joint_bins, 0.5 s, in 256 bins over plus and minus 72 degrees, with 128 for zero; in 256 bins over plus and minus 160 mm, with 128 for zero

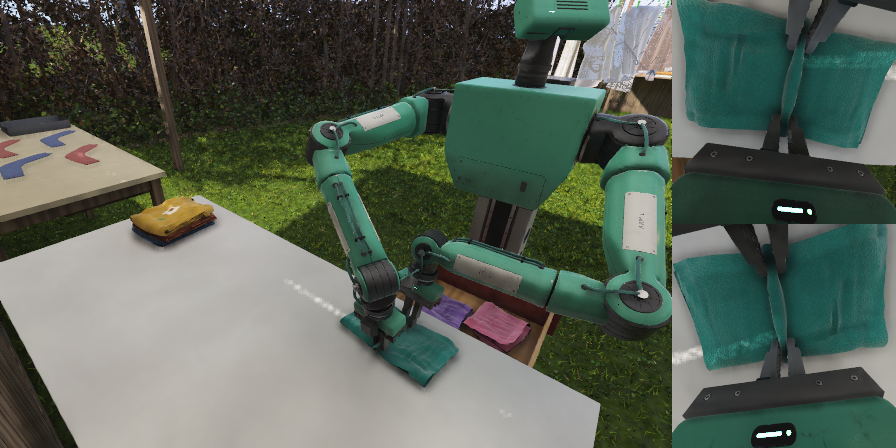R joints 85 14 -117 77 104 -66 -117, 591 -47 819, -19 3 -98, 10 99 1, 10. L joints 59 16 -89 103 48 -88 81, 484 -33 819, 19 -2 -98, -11 -99 0, 12. Torso joints 682. Base. Camera 1111 225 1461, -68 -55 -49, -64 77 3

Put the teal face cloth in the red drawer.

131 129 129 131 128 126 130 13 130 128 130 131 129 125 129 15 128 128 128 128
